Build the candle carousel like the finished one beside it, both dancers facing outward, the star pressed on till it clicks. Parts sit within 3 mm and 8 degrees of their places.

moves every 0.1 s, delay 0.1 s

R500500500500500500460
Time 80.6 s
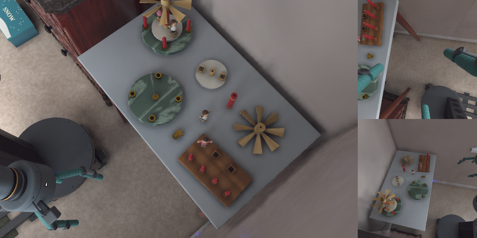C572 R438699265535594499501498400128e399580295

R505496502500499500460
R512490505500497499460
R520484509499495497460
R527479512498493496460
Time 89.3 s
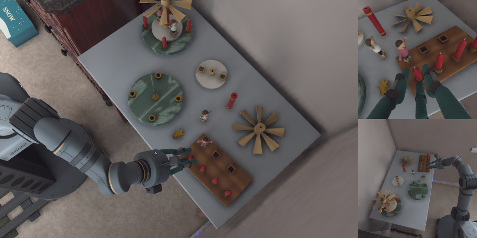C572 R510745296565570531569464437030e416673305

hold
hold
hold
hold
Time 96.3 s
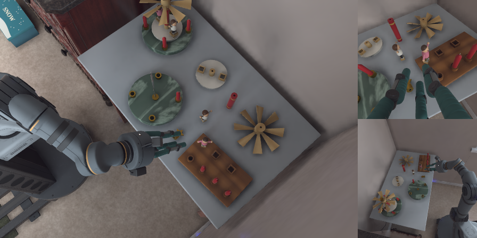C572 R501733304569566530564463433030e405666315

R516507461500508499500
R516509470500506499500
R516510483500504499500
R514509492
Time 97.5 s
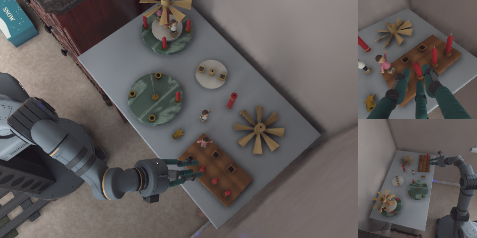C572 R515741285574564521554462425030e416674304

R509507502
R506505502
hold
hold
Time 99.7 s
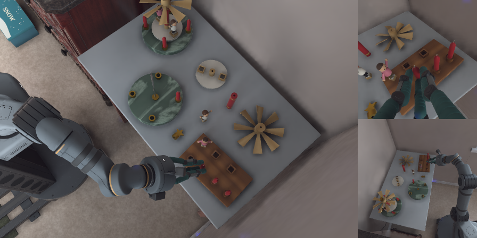C572 R517735288574564521554462425017e415672307

R461483520500496501500
R457488525500495502500
R457492529499493503500
R458494531499492504500
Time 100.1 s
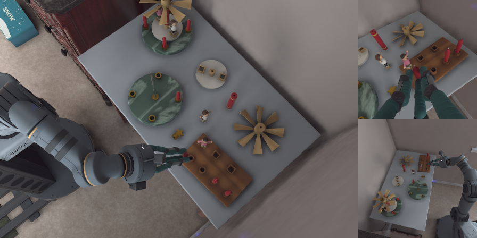C572 R502728295572565523558462428017e404666314

R459495532500492504500e469493518
R461497535500492503500
R462498537500491503500
R466498540500490503500
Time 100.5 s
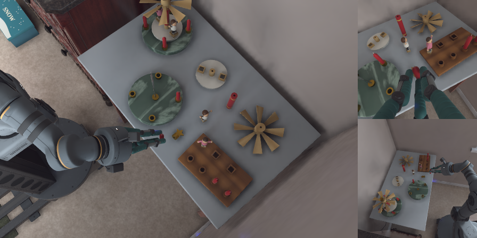C572 R484725309567568529566463435017e390663324

R469498543500490502500
R474499546500490502500
R478500549501490501500
R486501550501490500500e488502521
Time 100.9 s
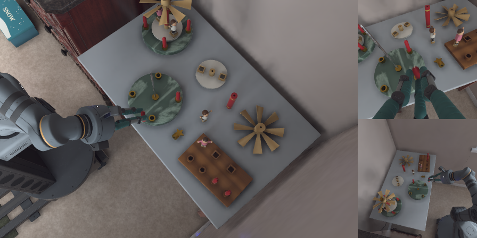C572 R469724330561570539576464446017e376664337

R494501551501490499500e497500524
R504503552501491499500
R512505550502492498500
R520508545502492498500
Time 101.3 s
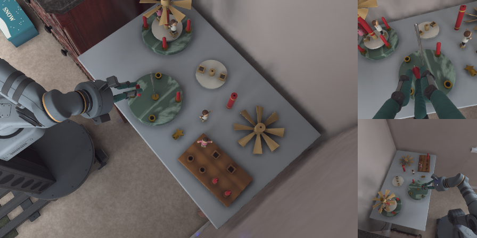C572 R468725350556569547582464456017e376664344

R525511540502493497500
R526516532502494497500
R522519522502496498500
R514520512502498498500
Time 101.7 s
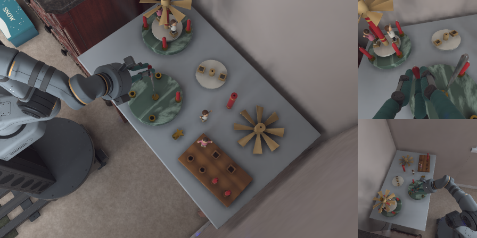C572 R479731369551565555586462465017e389663343

R507518505501499498500
R503511501
hold
hold
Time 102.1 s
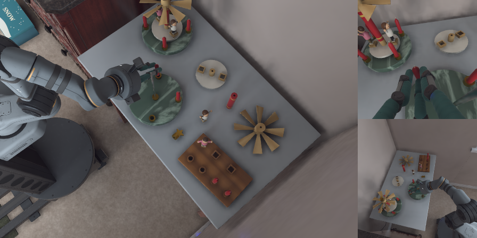C572 R482737371552564557586461466017e393663343

hold
R500501500500500501500
R501501500501500501500
R501502500502500501500
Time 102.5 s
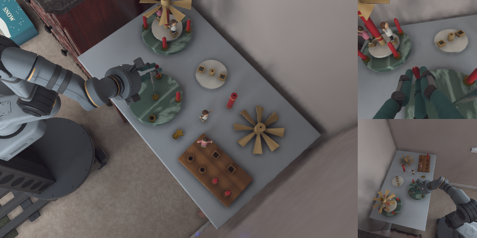C572 R482738371551564557586462466017e393663343

R500504500
R500505500
R500505500
R500504500
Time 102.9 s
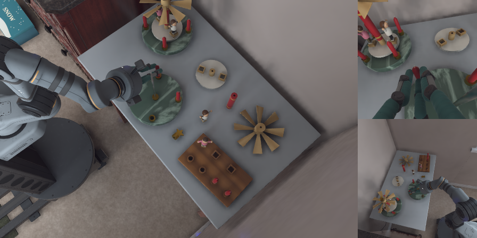C572 R482739371551564558586463465017e395663342

R500505500
R500506500
R500506500
R500506501
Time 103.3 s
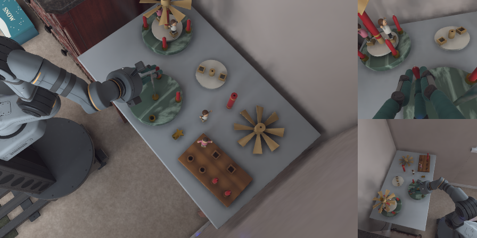C572 R482741371551563558586463465017e396663342

R500506501
R500505501
hold
hold
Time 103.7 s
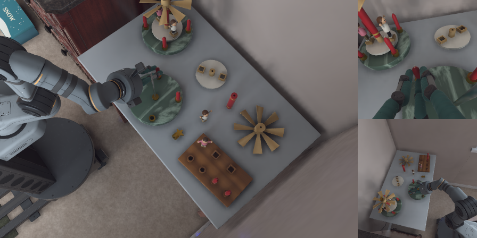C572 R482743371551563558586463465017e396663342

R500500500500500500500
hold
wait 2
R501500500500500500513
hold
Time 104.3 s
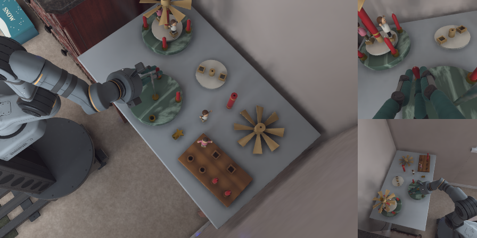C572 R482743371551563558586463465017e396663342

hold
hold
hold
hold
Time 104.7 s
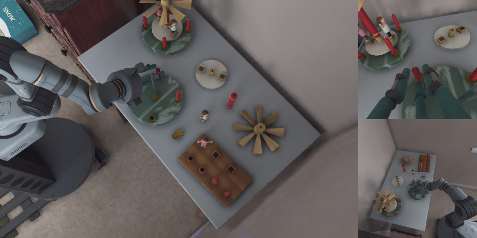C572 R482743371551563558586462465030e397663342

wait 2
R498497499
R494490496498500501500
R494483495495499501500
R498477501491498501500
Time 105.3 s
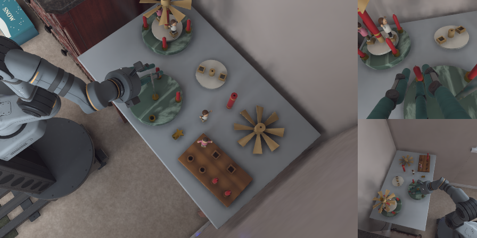C572 R480738370551565556586462467030e392663343

R504474508488497501500
R509472511485496501500
R515471510484495501500
R521472508484494501500
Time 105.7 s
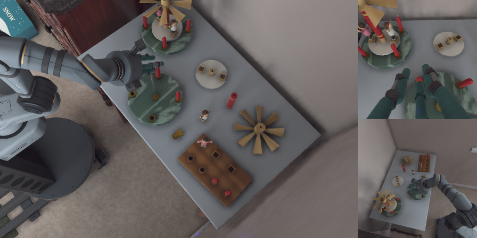C572 R483728373547576546588458479030e390663347

R529476504485493499500
R540483500486493497500
R547493497488492494500
R549506494491492492500
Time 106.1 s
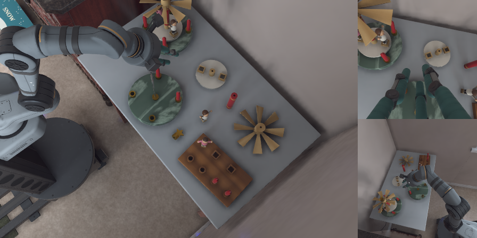C572 R497718375544584532589454498030e404665349

R547516491494493491500
R544524490496495490500
R541530491496496491500
R538534492497497493500
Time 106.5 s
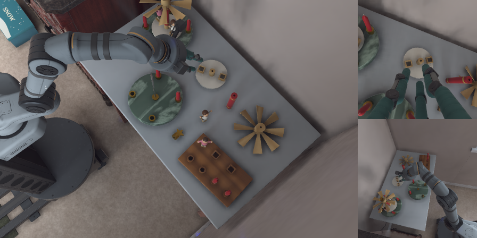C572 R517727372550582528583445511030e420671349

R534535494498498494500
R528533496498498495500
R521528499499499496500
R517522501
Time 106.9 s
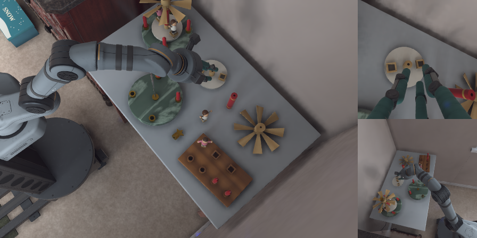C572 R531742370555579528578440517030e432680348

R511515501
R505507500499500499500
hold
R500500499
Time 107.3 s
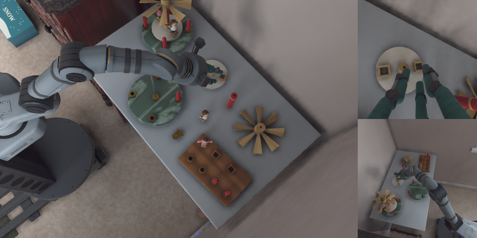C572 R534746371556578527577439517030e434682349

hold
hold
R502503500501500500540
R503505501501499500540
R503505501501499500540
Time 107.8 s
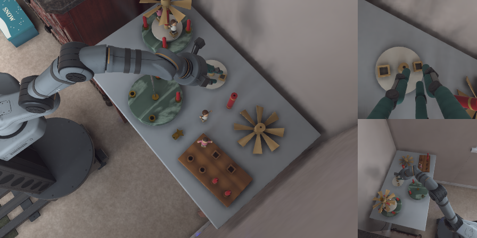C572 R535747371556578527577439517030e435682349

R503503502500500500540
R502502501500500499540
R502502502500500500540
R502502500500500500533
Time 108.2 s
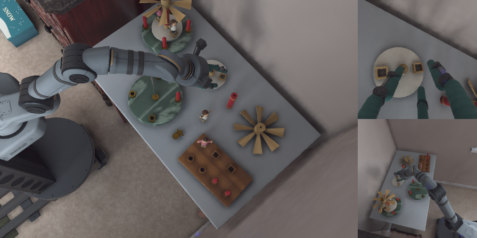C572 R536749371556578528577438517061e436683349

R502503501
R501503501
R502503501
R505507502
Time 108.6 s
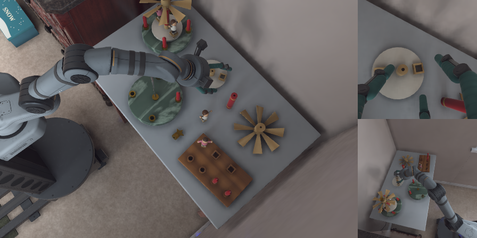C572 R537750372556578528577438517094e437684349

R508510504
R507509504
R504506502
hold
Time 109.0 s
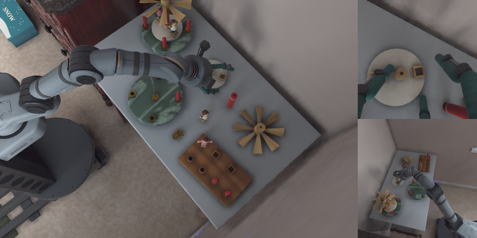C572 R539754373556578528577439517094e440688350

hold
hold
R501502501
R501502501500500500500
hold
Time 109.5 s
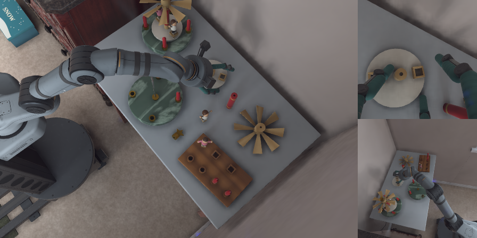C572 R539754373556578528577439517094e440688350

hold
R501501501501500500483
hold
hold
hold
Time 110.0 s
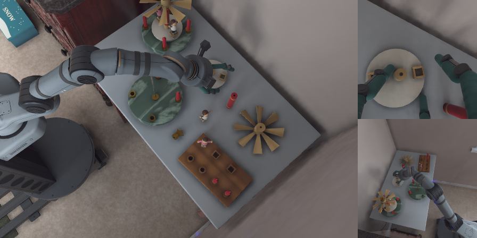C572 R540754373556578528577439517090e440688350

R501501500500500500500
hold
hold
R500501500500500500505
hold
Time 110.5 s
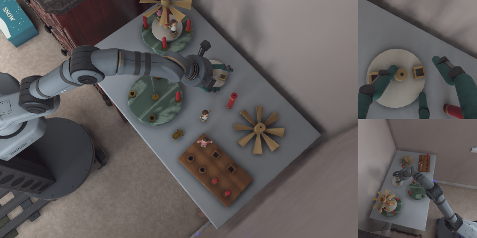C572 R540754373556578528577439517081e440688350

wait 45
R500495500
R499485500
R496473499500499500500
R490465498500498500500
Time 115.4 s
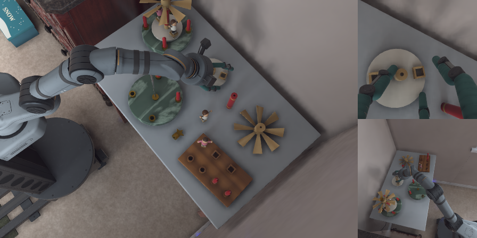C572 R539748373556578528577439517081e439686349

R485460498500497500500
R479457498500496500500
R476457495500495500500
R474457492500494500500
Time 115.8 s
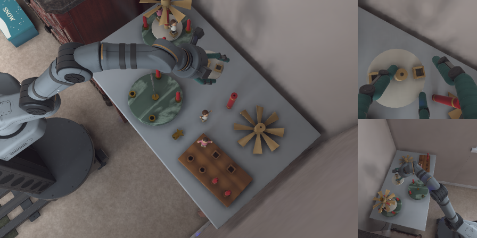C572 R530729371555578531576438522081e431679347

R473458491500494501500
R472459490500494501500
R472460488500493501500
R471461486500492501500
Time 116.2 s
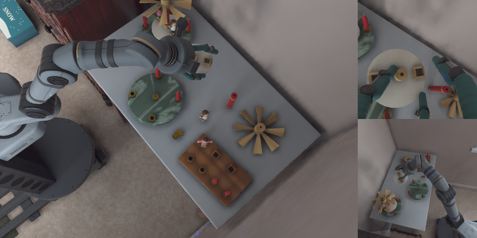C572 R520713368552578535574439528081e426675343

R469464484500492501500
R468466482500492500500
R466469479500492500500
R464473477501492501500
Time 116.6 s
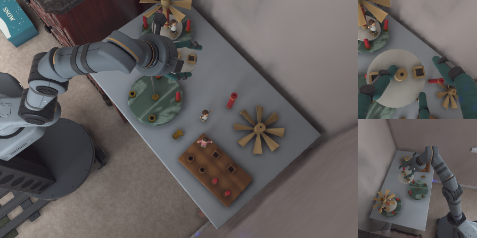C572 R504696359547578540570439537081e421671333

R464483478501493501500
R467495482500495501500
R473506488500496501500
R484515493500497501500
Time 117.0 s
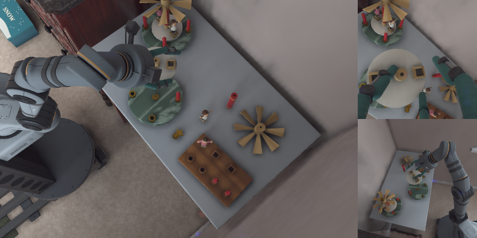C572 R492691351544578544567438542081e413668328

R493515497
hold
R499501500499500500500
hold
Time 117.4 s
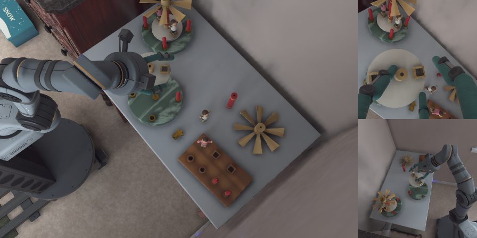C572 R489696350543578545566439543081e406665328

hold
hold
R500501500
R500502500501500501500
R500503500
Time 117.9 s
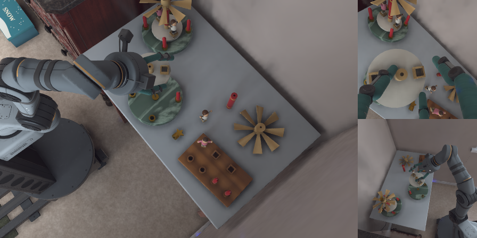C572 R488696350543578545566439543081e405665328

R501504499
R500505500
R500505500
R500504500
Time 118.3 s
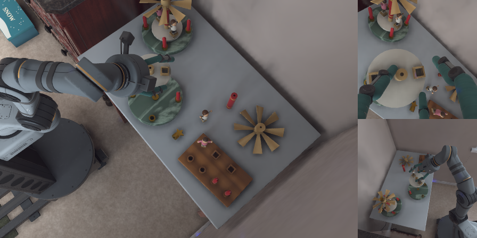C572 R489698350542578546567439543081e405665328

R500505500
R500504500
hold
hold
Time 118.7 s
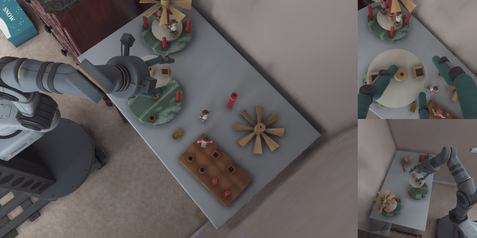C572 R489700350542578546567439543081e404665328

hold
R499511500
R499522500
R500529500
R500534500
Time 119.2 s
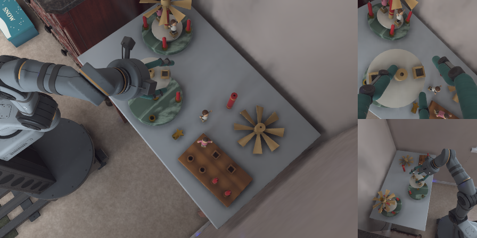C572 R488705350542578546567439543081e402664329

R499538500
R499540500
R500541500499500500500
R500540500
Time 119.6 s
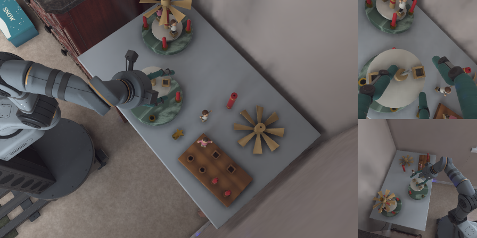C572 R488721350542578546566439543081e400664331

R500538500
R500536499
R499531499
R499525500
